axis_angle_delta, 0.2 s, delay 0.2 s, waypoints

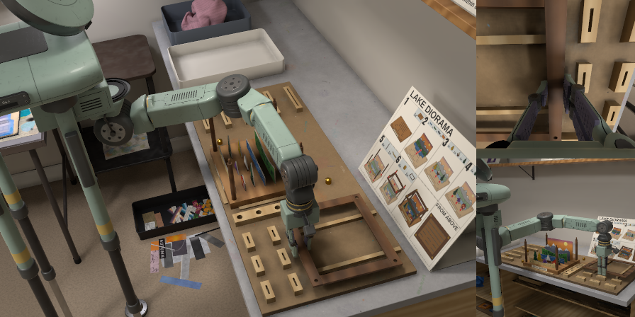R 551 -514 47, 0 0 -100, -99 17 0, 25. Base. Camera 117 -1370 1126, 25 73 -63, 92 -39 -9

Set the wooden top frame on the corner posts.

position: -0.2 1.0 4.4; rotation: 0.04 -0.13 0.99 0.5; gripper: 0.0
base: 0.0 0.0 0.0
